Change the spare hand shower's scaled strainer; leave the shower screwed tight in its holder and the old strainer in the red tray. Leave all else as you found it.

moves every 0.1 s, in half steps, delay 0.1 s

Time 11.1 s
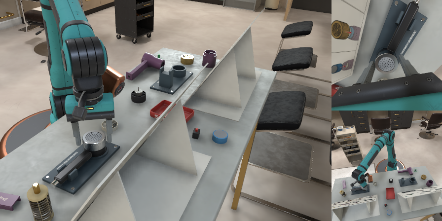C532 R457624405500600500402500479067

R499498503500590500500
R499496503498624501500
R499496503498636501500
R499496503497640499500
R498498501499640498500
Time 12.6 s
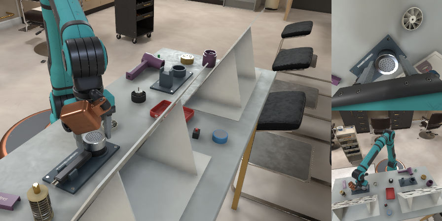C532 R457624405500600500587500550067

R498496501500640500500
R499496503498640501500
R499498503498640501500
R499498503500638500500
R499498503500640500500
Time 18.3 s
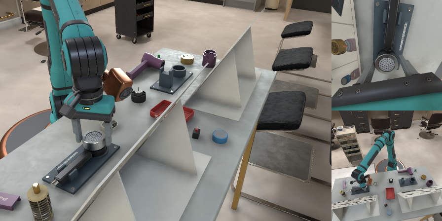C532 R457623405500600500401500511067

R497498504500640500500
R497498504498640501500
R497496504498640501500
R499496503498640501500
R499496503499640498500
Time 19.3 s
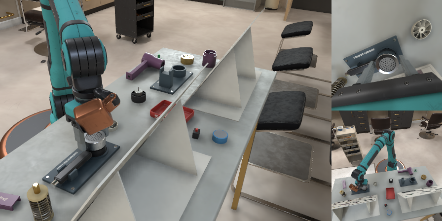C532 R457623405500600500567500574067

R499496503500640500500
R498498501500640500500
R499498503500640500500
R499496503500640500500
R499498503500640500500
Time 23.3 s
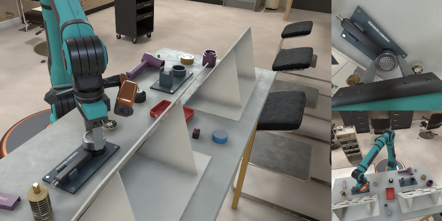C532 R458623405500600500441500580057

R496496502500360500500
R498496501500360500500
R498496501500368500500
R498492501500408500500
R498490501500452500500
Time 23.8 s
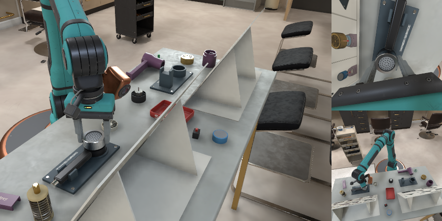C532 R457623405500600500400500491057

hold
hold
hold
R499488503
R499482503
R499474503
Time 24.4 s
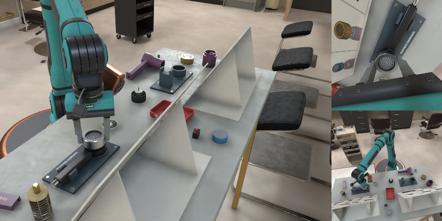C532 R457622405500600500402500479057

R497472504
R498466501
R498464501
R498472501
hold
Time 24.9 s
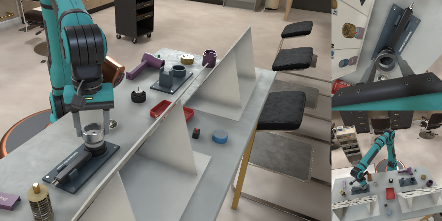C532 R457616405500600500402500479057

hold
hold
R482490500499540498500
R463484498499582498500
R445482496499616498500
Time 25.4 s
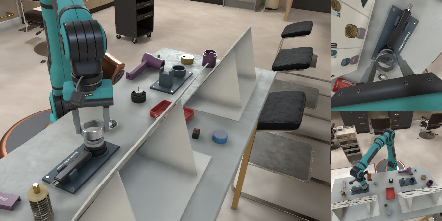C532 R457614405500600500401500483057

R436486496500628500500
R433492495500630500500
R431494495500632500500
R433498495498632501500
R433500495498634501500
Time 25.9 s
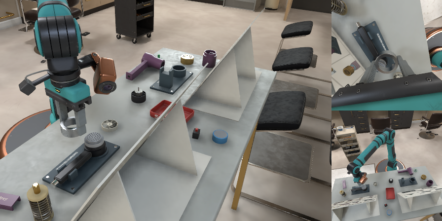C532 R444612403500600500427500568057

R435508494498634501500
R437516495500634500500
R445530496500634500500
R452540497500634500500
R463550498498634501500
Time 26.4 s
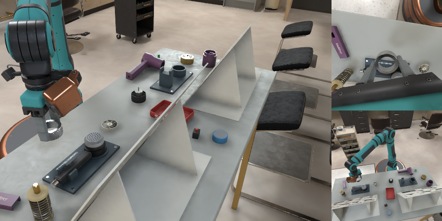C532 R431615402501600500519499598057

R473556500498632501500
R484558499499626503500
R489554501500614500500
R494546501500580500500
R497534504500544500500
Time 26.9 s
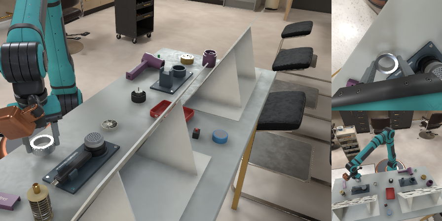C532 R425627401500600500591500541057

R499520503
hold
hold
R498502501500500500515
hold
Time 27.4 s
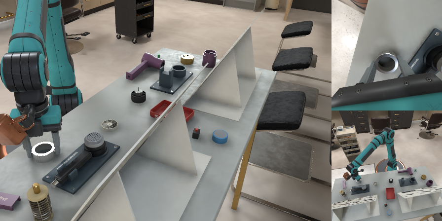C532 R425632401500600500597500522057

hold
R499496503
R499492503
R499478503
R498462501497500499500
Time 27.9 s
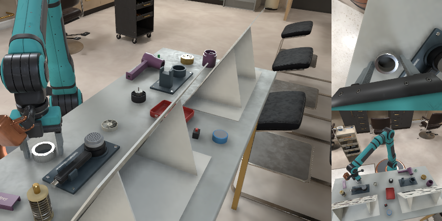C532 R425632401500600500597500522072

R500444500490498498500
R504436500480496494500
R519432507467492491500
R531436514460490490500
R547448524456490488500
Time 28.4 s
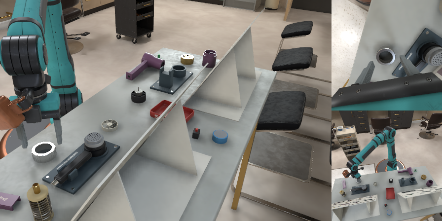C532 R426623401502600493597500524072

R559462529456490488500
R565476533457490485500
R568486536457490485500
R568492536456490483500
R571496532456490483500
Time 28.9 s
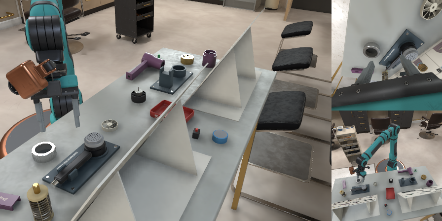C532 R437614406511592463595501531072

R573504522458490482500
R571512510458490482500
R559522489461490483500
R544528472465490483500
R529530464474494488500
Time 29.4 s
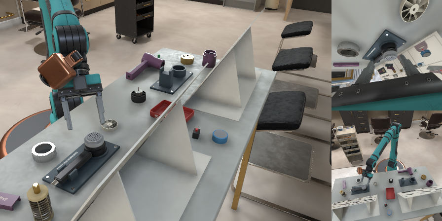C532 R454616410526572436592501538072

R519528466485496492500
R510516480
hold
hold
hold
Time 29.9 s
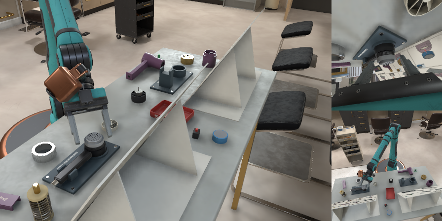C532 R458621403532563429591500541072

R499498503500500500460
R499498503500500500460
R499498503500500500460
R498496501500500500460
R498496501500500500490
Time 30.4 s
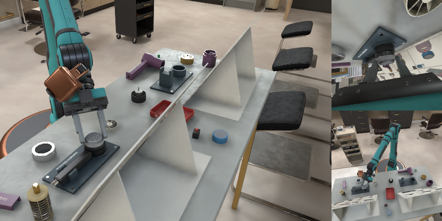C532 R458621404532563429591500541048

R498496501500500500490
R499492503500500500490
R499480503
R499468503
R499460503
R493460508
R482462518
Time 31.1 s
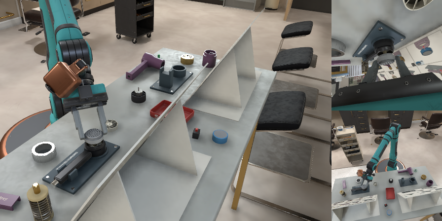C532 R458617404532563429591500541048

R459468540499504498500
R436476564499506498500
R419492581
R414508588498506501500
R426534576501506502500
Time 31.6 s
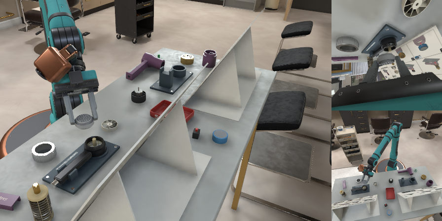C532 R449611413531563428592499539048

R442558559501508502500
R464572535
R478570519500504500500
R490558507
R495544503500502500500
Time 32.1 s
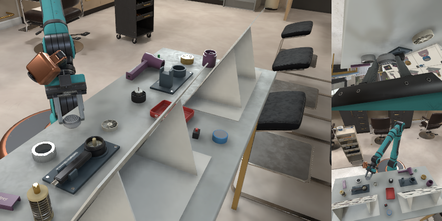C532 R438623424528563427594500535048

R496530502
hold
R499504503
hold
hold
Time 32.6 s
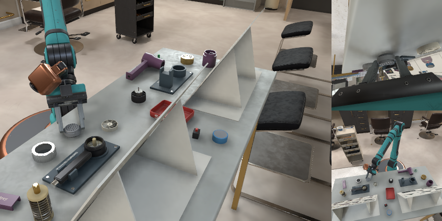C532 R437629425527563427594500534048

R498498501
R498498501500500500517
hold
hold
hold
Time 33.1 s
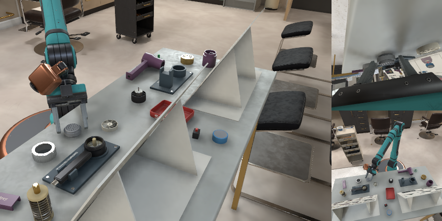C532 R438630425527563427594500534065

R498488501
R498470501
R501448497500500500461
R505430493500498500500
R524426475500496500500
R548434452499494498500
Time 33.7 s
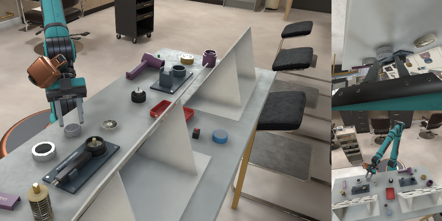C532 R438624424527563427594500534043

R570454429499492498500
R584478413499492498500
R583498415
R570516429499494498500
R549528454
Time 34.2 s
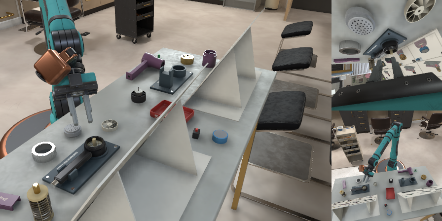C532 R452614410530563428592500539026

R523538478497496499500
R508532494
hold
R499506503
hold
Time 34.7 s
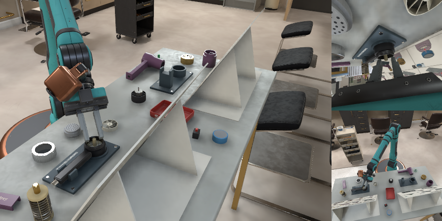C532 R458621404532562428591500541026

hold
hold
R498498501500500500475
hold
hold
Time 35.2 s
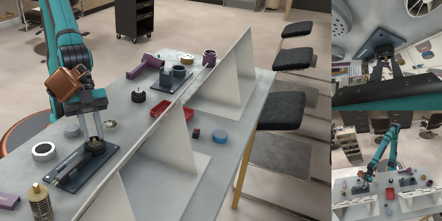C532 R458621404532562428591500541013

hold
R497490504
R497476504
R497462504
R499456503
R506454508
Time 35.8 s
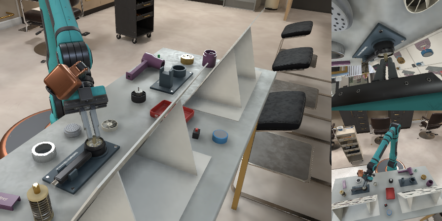C532 R458619404532562428591500541008

R521452521500498500500
R543458544500496500500
R564468564500492500500
R583480580500492500500
R592488589500490500500
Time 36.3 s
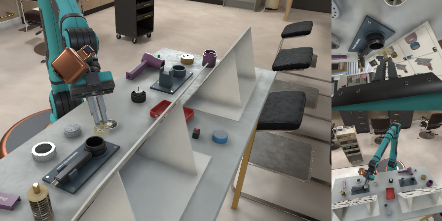C532 R463610408533562429591500542008

R598492593499490498500
R600496596501490497500
R602498595501490497500
R602500597502490499500
R599502594502490499500
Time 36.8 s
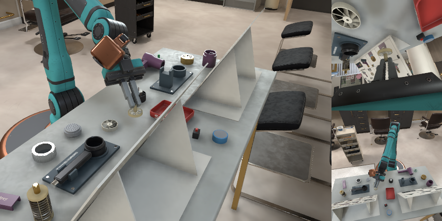C532 R485608428538562431588500548008

R595506592502490499500
R588516586502492499500
R579528577500492500500
R563538561500492500500
R541542540
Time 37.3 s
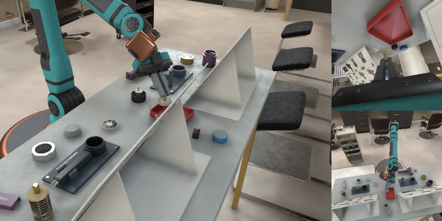C532 R505611447542562434585500553008

R521536521
hold
hold
hold
hold
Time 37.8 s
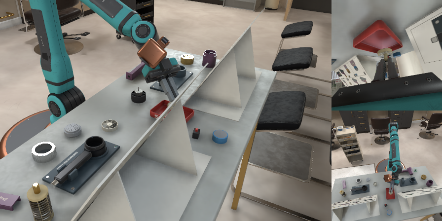C532 R511618452544562435583500556008

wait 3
R498498501
hold
hold
R498516501
R498532501
R500542500
R500538500
R498524501
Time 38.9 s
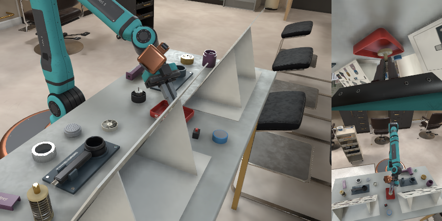C532 R511623452543562435583500556008

hold
hold
hold
hold
R498498501500498500522
hold
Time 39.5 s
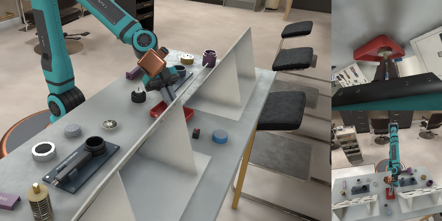C532 R511625452543562435583500556008

hold
hold
R498488501
R498470501
R498446505
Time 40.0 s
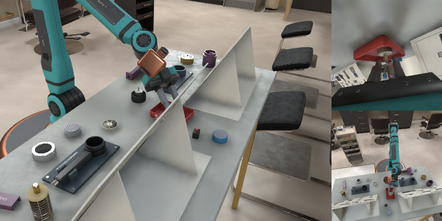C532 R511625452544562435583500556030

R496426511502498499500
R493416528502494499500
R486414549500492500500
R479424577500490500500
R473442600501490502500
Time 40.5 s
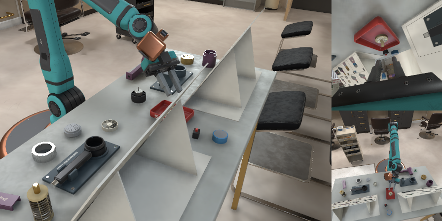C532 R510611455546563437581500558030

R468462618503490501500
R464480628503490501500
R462492634503488501500
R461498636503488501500
R462500638503488501500
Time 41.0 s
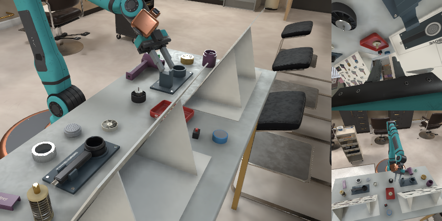C532 R504603480550563441577500564030

R462500638503488501500
R462500638503488501500
R461500636503488501500
R462500634503488501500
R465502630504488503500
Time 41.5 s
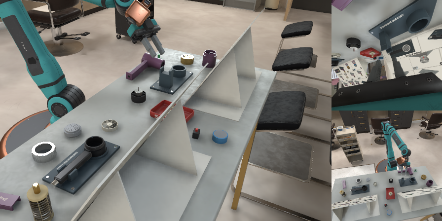C532 R496603509554564445571500570030

R466502627504488503500
R468500622504488503500
R468500618503488501500
R469502615503490501500
R469502615503490501500
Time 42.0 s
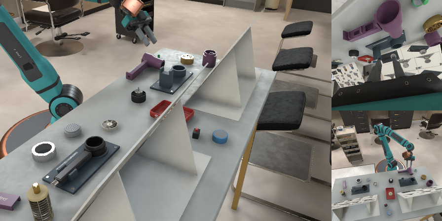C532 R488603536558565450565500576030

R472502616502490504500
R473504615502490504500
R478510615502490504500
R486522613504490503500
R498536601504490503500
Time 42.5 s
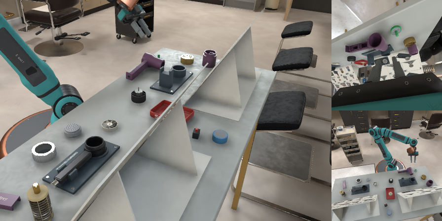C532 R482603560560566455560500580030

R519552566
R534560530501494502500
R540552501
R532538489
R519520489
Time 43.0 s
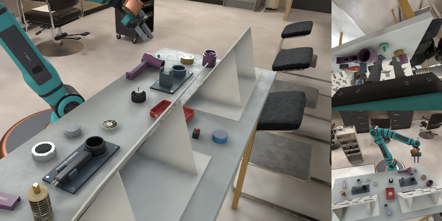C532 R486613573561567458556500583030

R508510494
hold
hold
hold
R508508489
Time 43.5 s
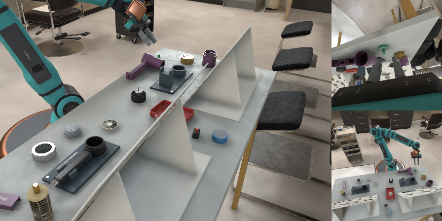C532 R489616571562567459555500583030

R516520479
R525530470
R525532470
R526530472
R524528477
